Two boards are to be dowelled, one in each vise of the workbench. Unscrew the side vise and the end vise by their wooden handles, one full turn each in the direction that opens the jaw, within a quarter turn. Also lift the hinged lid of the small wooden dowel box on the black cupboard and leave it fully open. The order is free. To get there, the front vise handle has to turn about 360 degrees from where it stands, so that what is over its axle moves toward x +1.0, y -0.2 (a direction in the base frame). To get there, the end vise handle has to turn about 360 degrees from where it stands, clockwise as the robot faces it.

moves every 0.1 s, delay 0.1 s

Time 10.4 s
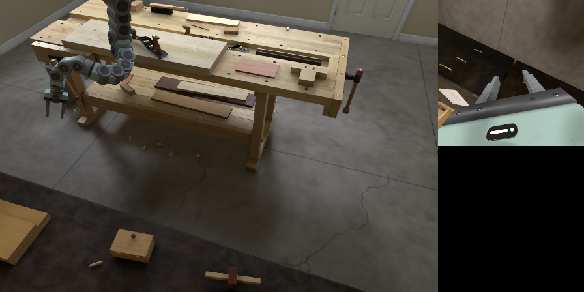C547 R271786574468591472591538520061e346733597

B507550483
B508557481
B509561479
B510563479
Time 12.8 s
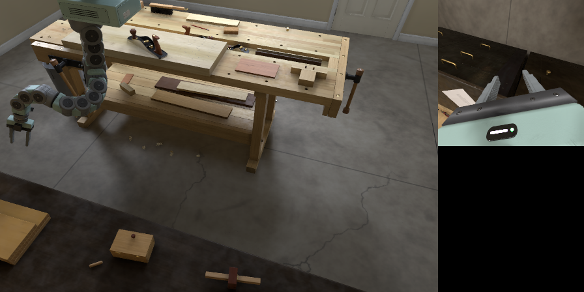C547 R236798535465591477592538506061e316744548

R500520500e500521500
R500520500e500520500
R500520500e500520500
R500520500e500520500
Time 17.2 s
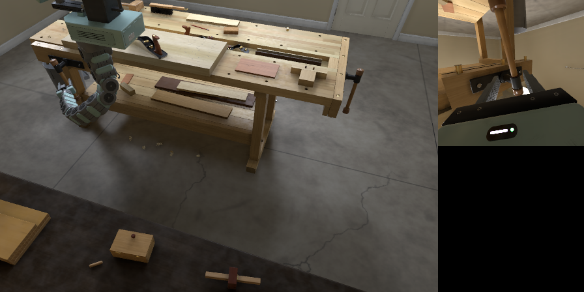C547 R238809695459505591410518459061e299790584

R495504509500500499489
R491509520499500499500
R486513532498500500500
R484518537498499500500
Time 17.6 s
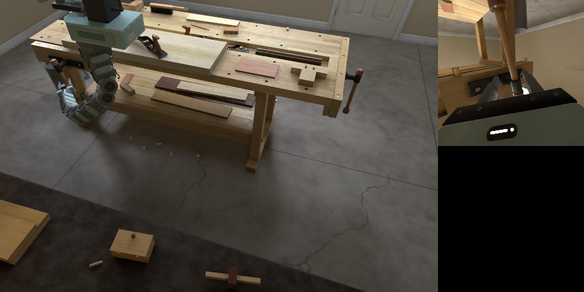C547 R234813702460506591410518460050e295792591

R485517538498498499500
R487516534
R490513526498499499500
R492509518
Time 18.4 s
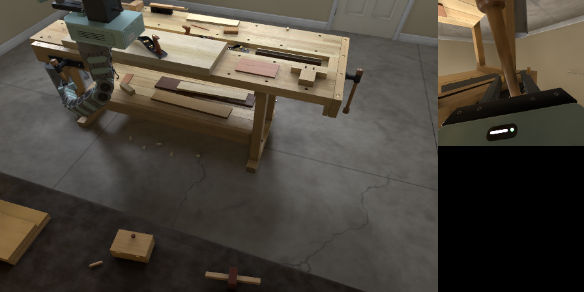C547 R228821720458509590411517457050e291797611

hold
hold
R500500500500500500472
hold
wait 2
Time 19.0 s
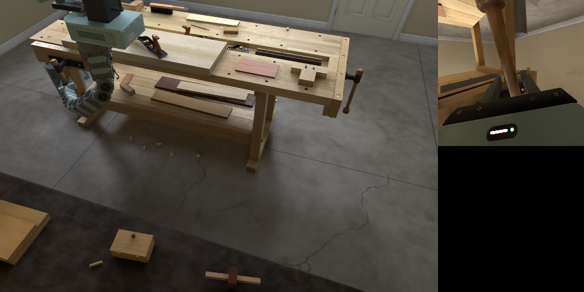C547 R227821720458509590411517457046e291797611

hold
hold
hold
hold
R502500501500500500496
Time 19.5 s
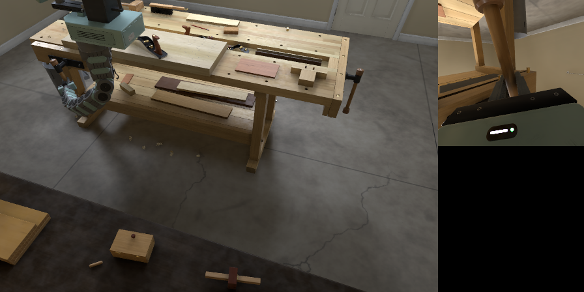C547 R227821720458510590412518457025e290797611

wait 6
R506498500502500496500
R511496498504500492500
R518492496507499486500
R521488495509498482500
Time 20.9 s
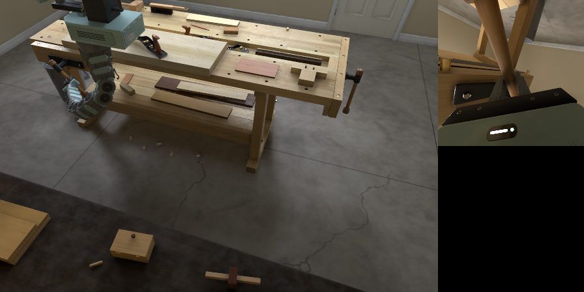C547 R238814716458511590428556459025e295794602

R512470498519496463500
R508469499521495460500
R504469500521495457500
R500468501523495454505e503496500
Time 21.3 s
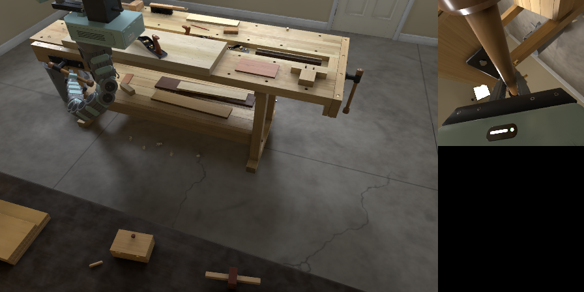C547 R244800714458510590479596480025e297788596

R495469501523494453500e505504507
R491470503522494453500e509514517
R487471504522494454500e511521528
R484472505520496457500e507518535
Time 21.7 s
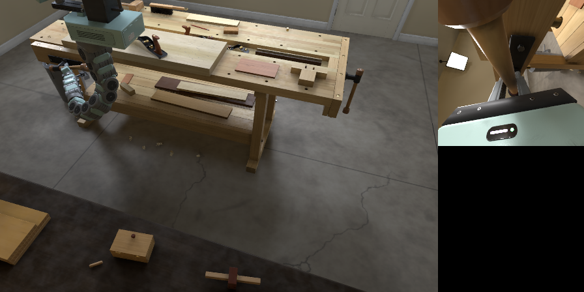C547 R242787714458510590545588512026e300792602

R479474506518496460500e502512541
R476478507517496463500
R473483508515496467500
R472487508514497469500
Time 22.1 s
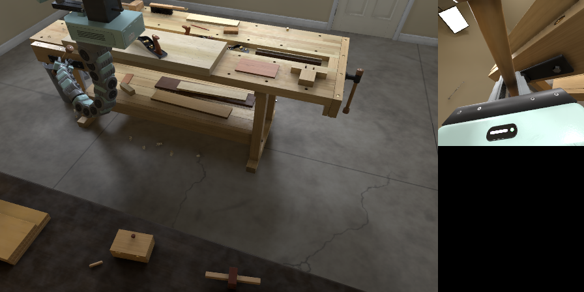C547 R235777717459510591580551531026e300795615

R472492509513498471500
R470495509513498473500
R469499509512497474500
R470504508512497474500
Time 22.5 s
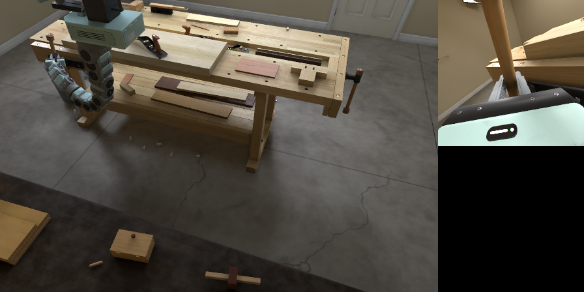C547 R222773722459510591591501541026e292792630

R471508508512498474500
R473513507512498474500
R475517506512497472500
R477521506513497470500
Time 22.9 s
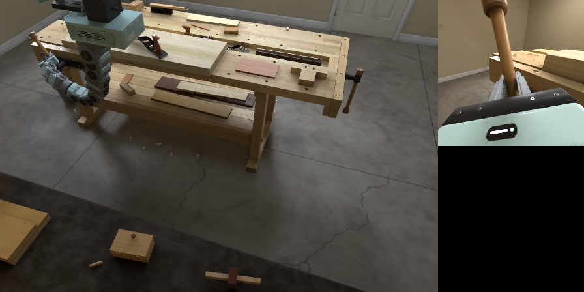C547 R211775725460510591585466541026e286790636

R480525504514496468500
R483528503515495465500
R488531502516495462500
R492533501517496459500
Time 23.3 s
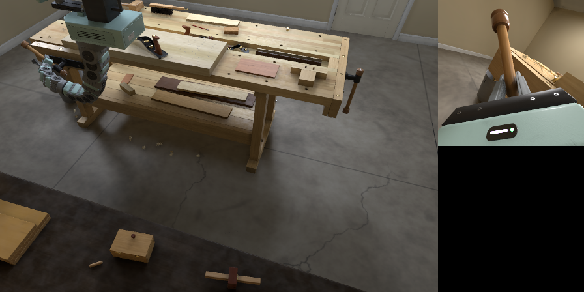C547 R201784729460509591557425532025e281789639

R496533499518496456500
R500533498519495454500
R504533497519494453500
R508532496520495454500
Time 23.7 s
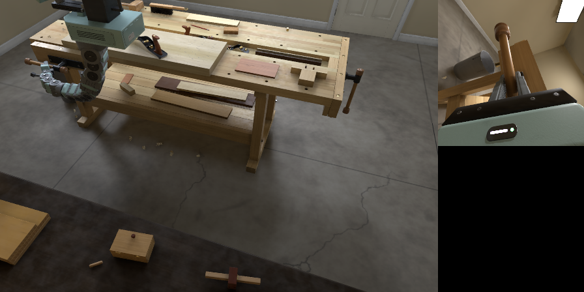C547 R199799729460510591490401506025e279791639

R512532494520495455500
R515531492519495457500
R519529491518495461500
R523527490516496464500
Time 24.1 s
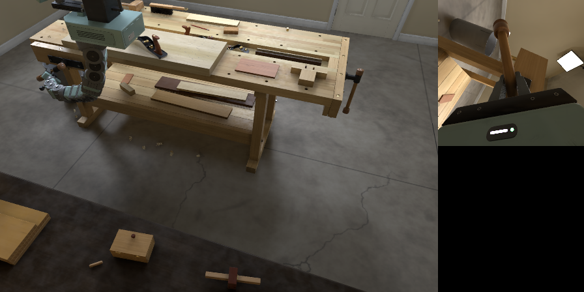C547 R203809728460510591437424481025e282793638

R526522490515496467500
R529519489514496470500
R531515489513496472500
R531511489512497474500
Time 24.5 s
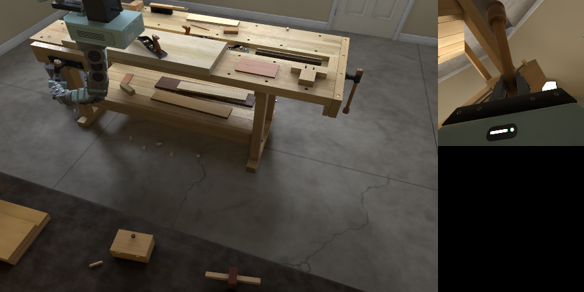C547 R212818724460510591411471465025e293798639

R529507491510498477500
R525504492508498481500e527506505
R521503495506499486500
R515503497504500491500
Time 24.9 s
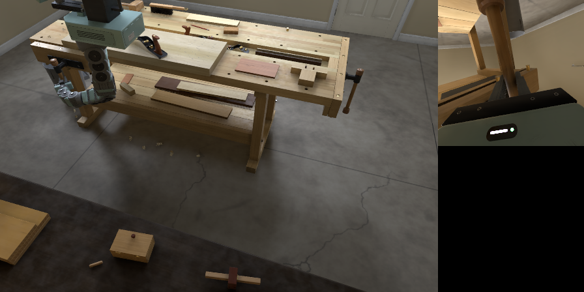C547 R224819719459510591410512458025e308801642

R509503499
hold
hold
R505504500500501500530
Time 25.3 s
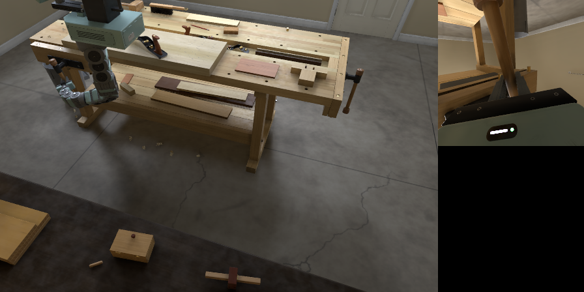C547 R226819719460509591411518458025e310801642

hold
R505504499
R506504497499500500500
R509503489
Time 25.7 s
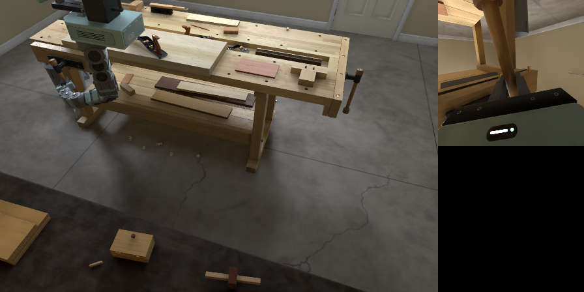C547 R227819718460510591411519459030e310801642

R511500479
R514497467
R515496458498500504500
R504499462488502516500
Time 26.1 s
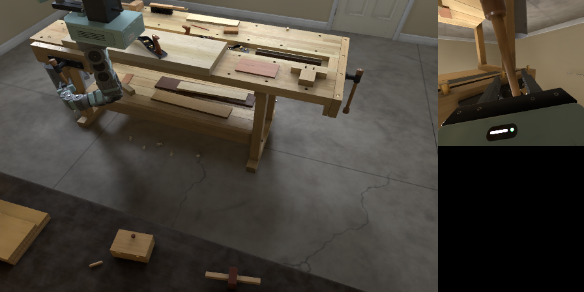C547 R232818705459511591411516458055e317802639

R487500471478504529500
R476500477473507535500
R478503478471508534500
R482506478470509532500
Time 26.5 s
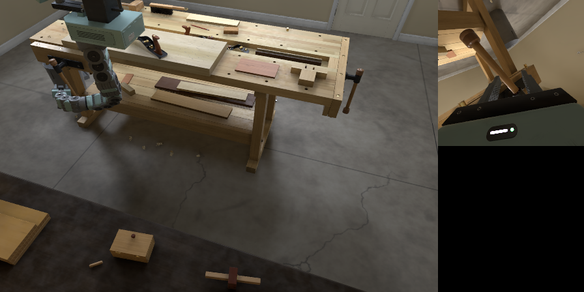C547 R225819694459525588413461470055e311803629

R483507478470510530500e483499473
R484509477470511528500e482498472
R484509476469512527500e481494474
R484510475468513525500
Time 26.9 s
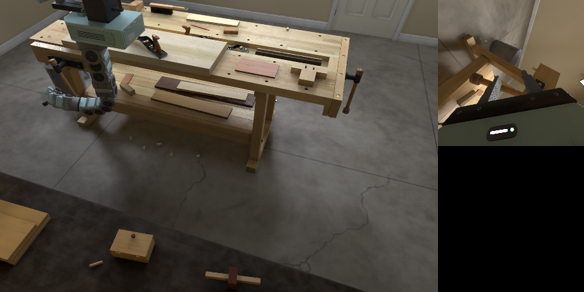C547 R218822684458545579438422511055e303802617

R485512473467514522500
R486511470467514519500
R485508467466515517500
R486506465466515515500
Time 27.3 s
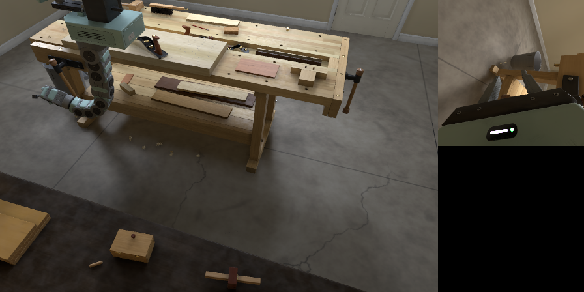C547 R213826673456564564466423554055e296798611

R487503462466515513500
R490500459465515509500
R492496457465514506500e476470489
R493490457467512504500
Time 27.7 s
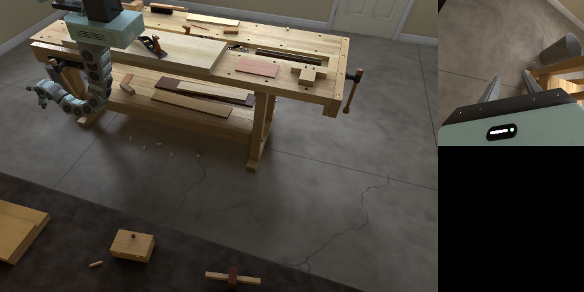C547 R208827657455581537495457590055e287789604

R497487459470510502500
R501488467476507500500
R501490477483505499500
R501494488491502499500
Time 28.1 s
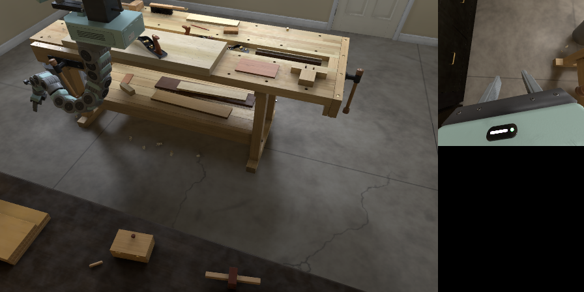C547 R206822641454588509510495599055e280777601

hold
hold
hold
hold
R500498500
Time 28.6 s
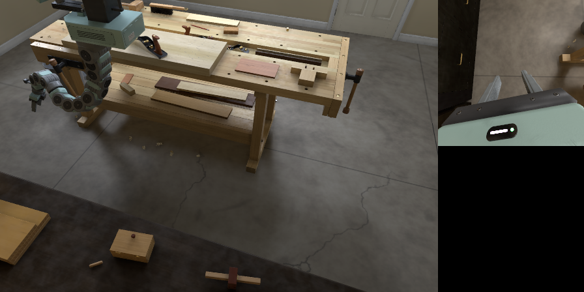C547 R206821639455589505511500599055e278775602

R500492500e499491500
R500486500e499484499
R500481500e499480500
R501477500e499478501
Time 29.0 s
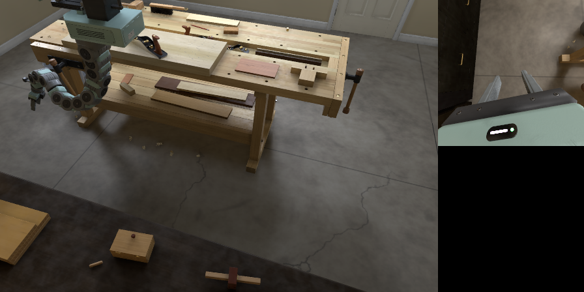C547 R206817639455589505510500599055e278771602

R500473500e498475501
R499474500e498475501
R500477500e499477501
R500478500e499477500
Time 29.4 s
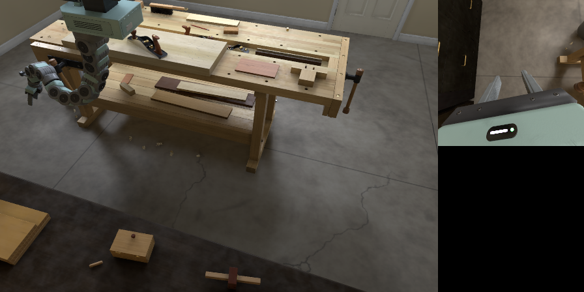C547 R206806639455589505510500599055e278761602

R500478500e499477500
R500478500e500478501
R500479500e500478501
R500477500e499477500
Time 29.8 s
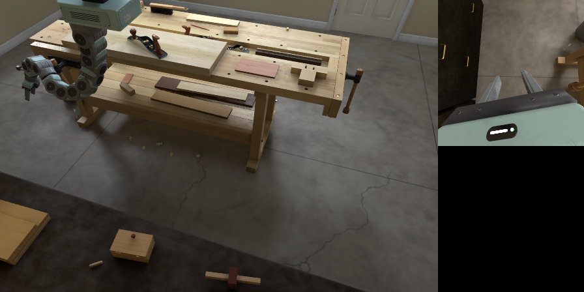C547 R206796639455589505510500599055e278749602

R500478500e500478500
R500479500e500478501
R500478500e499477501
R500476500e499476501
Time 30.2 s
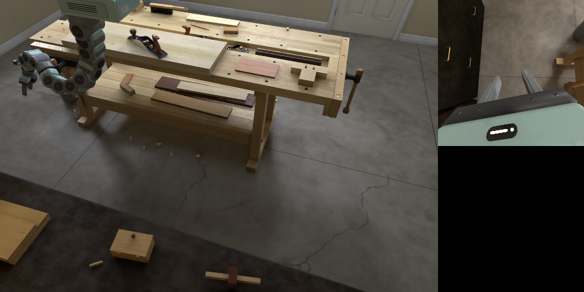C547 R206787639455589505510500599055e278742602

R500477500e500477500
R500479500e500478500
R500481500e500479500
R500485500e501482500
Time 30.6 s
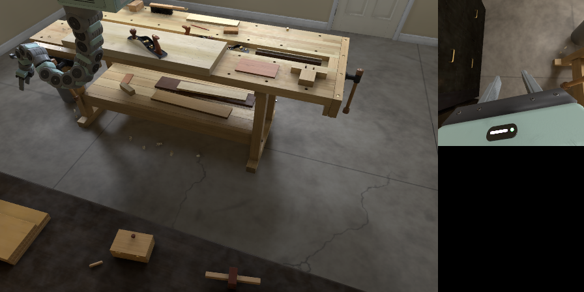C547 R206777639455589505510500599055e278732602

R501491500e500489501
hold
hold
hold
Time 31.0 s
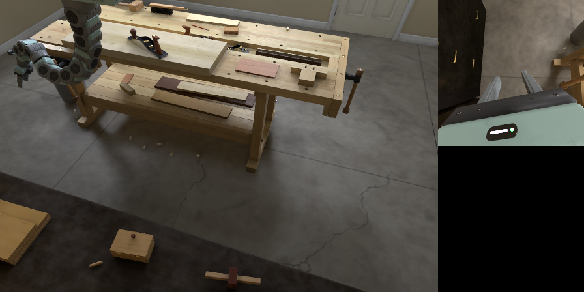C547 R207773639455589505510500599055e278727602

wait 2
B499499501
B496499507
R500500500 B490498517
B484497528
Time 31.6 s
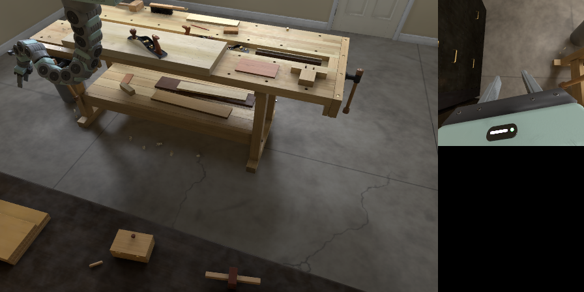C547 R207773637455589504509500600055e280727599

B478496538
B472495547
B467494555
B464493562
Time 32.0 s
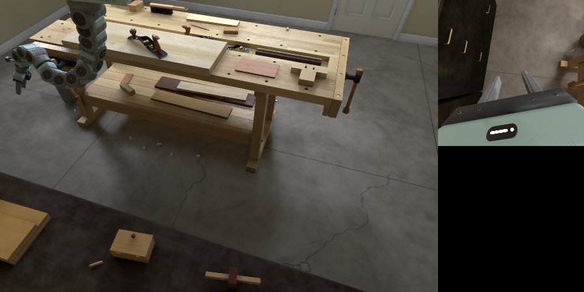C547 R212773618455589500498500600055e288727589

B461492568
B458491573
B456490576
B455490578
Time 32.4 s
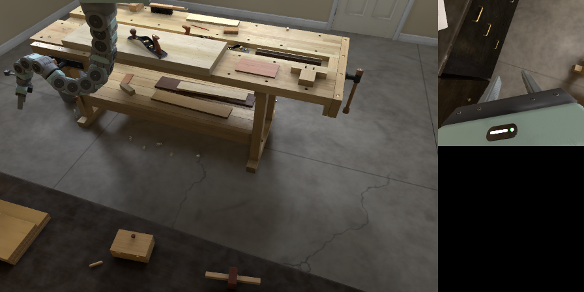C547 R233773578456589489475499597055e316727566

B455490578
B456491576
B457491573
B460491569
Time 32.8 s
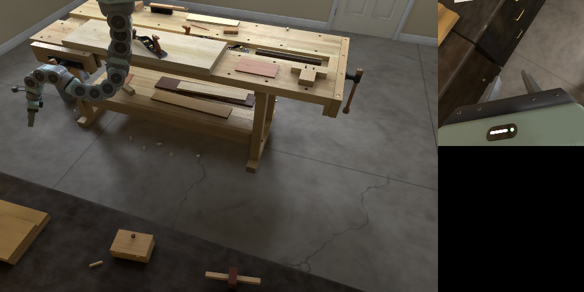C547 R258773548459589480455499590055e338727555

B463492563
B468494556
B472495548
B477496539
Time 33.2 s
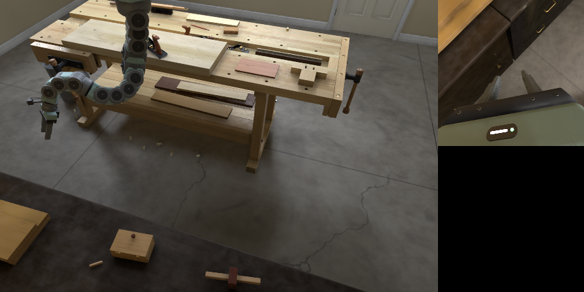C547 R287773525464589473439499579055e364727548

B483497530
B489498519
B495499509
hold
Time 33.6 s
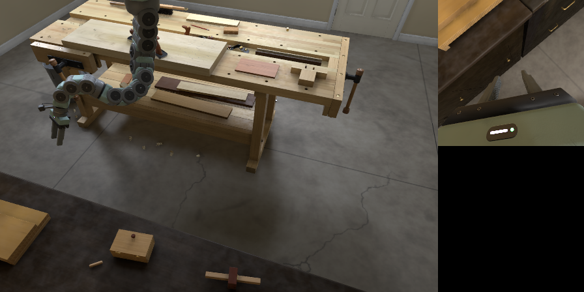C547 R302773516467589469431499573055e377727546

hold
hold
hold
hold
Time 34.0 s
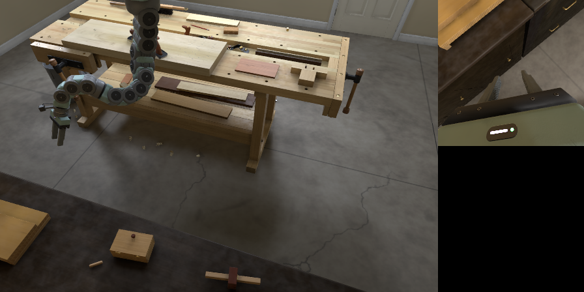C547 R302773516467589469431500572055e377727546

B501501502
B503506510
B505515522
B508524535
B511531547
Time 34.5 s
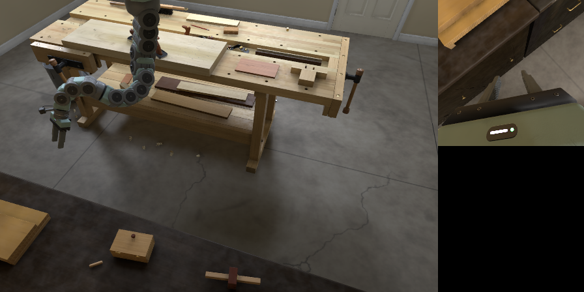C547 R308773505468589467428500569055e383727536

B513537557
B514543565
B515547570
B515548573
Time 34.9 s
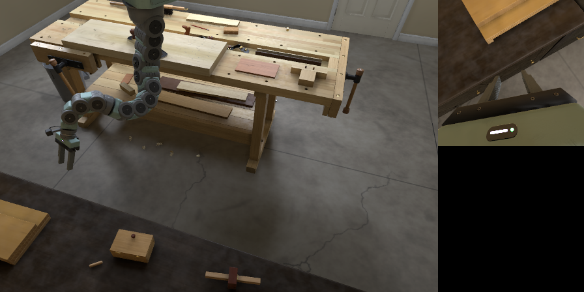C547 R335773465475589462416500555055e405727508

B515549574
B515548573
B515545569
B514540562
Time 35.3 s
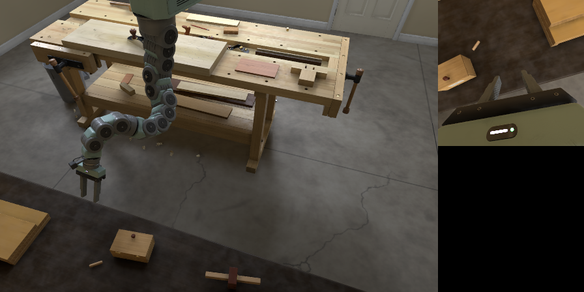C547 R378773423484589458406500535055e436727481

B512535553
B506527543
B501519531
B498511518
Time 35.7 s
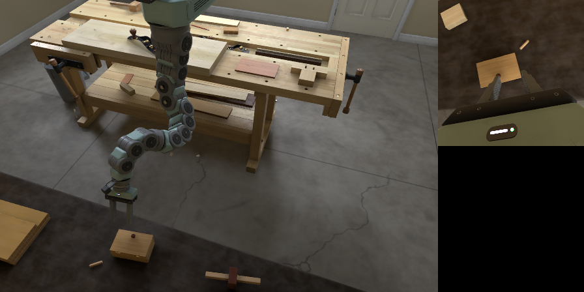C547 R410773402490589456402499521055e455727470

hold
hold
hold
hold
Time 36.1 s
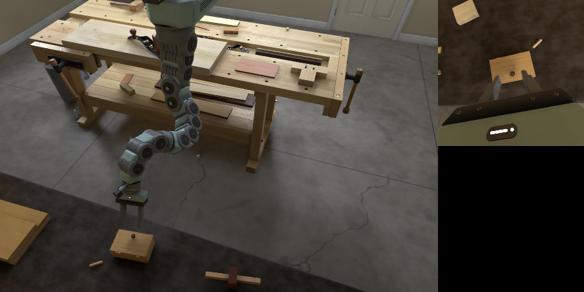C547 R417773400491589455402499518055e460727469

hold
hold
R500507497501500500481
R499514495502500499500
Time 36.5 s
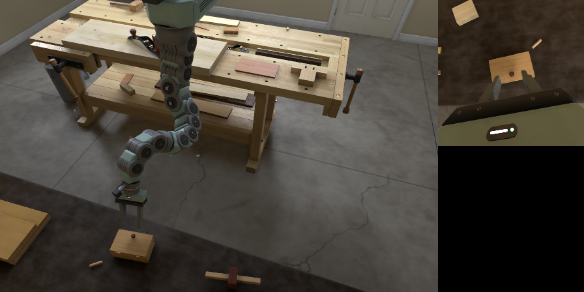C547 R417774400491589455402500518055e460727469

R499519493503501499500
R499522492503501499500
R500521492502500500500
R498517494
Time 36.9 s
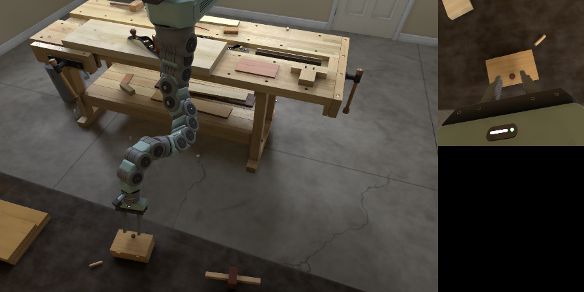C547 R417782397492591460402500519043e458729467

R499514495
R499509496
R500506497
R500505499
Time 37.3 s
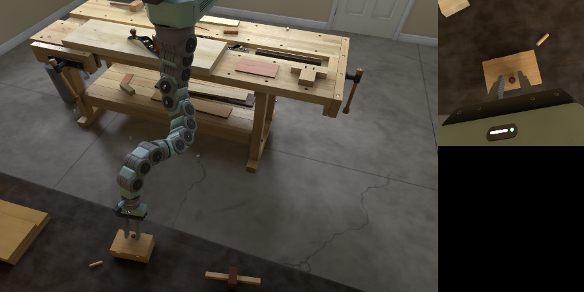C547 R417787394492591460402500519036e456731466

hold
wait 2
R501500500500500500480
hold
hold
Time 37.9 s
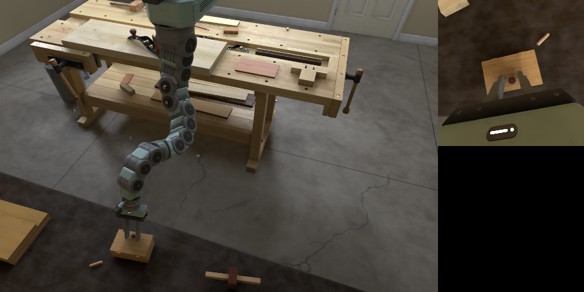C547 R417788394492591460402500519036e456731467

hold
hold
hold
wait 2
R500498499
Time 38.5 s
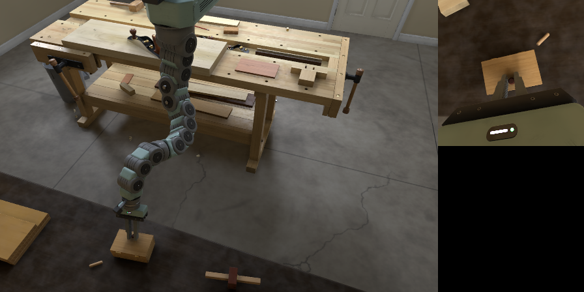C547 R417788394492591460402500519017e456731467

R500496499499500500500
R499492497498500500500
R499489495498500500500
R498484492497500500500
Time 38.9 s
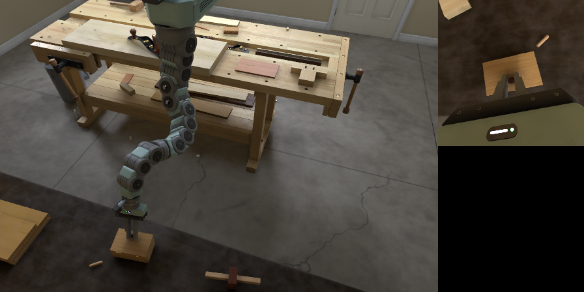C547 R417786394492591458402500519017e456731467

R498482489497500500500
R497483486
R496483482
R496485481502500500500
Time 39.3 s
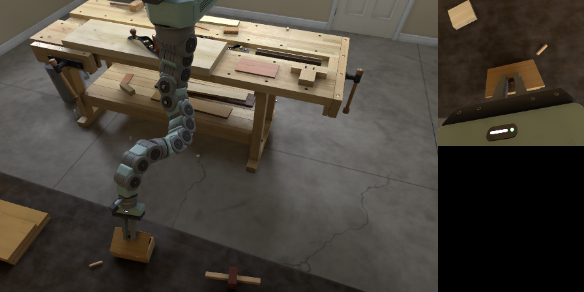C547 R416779389492589456402501519018e455727464

R496489481505500500500
R497492483506500499500
R497494484507500498500
R498497486507500498500
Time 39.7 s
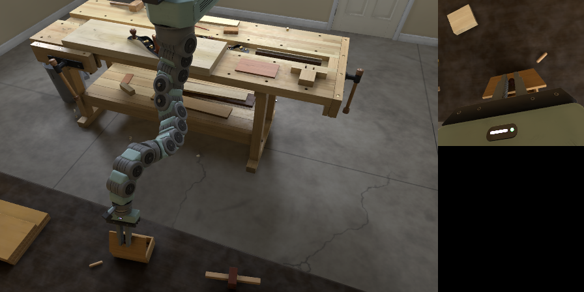C547 R414775381493593463402500519018e448720455

R498498488507500499500
R499501491506499498500
R499502492506499498500
R498503493506500499497
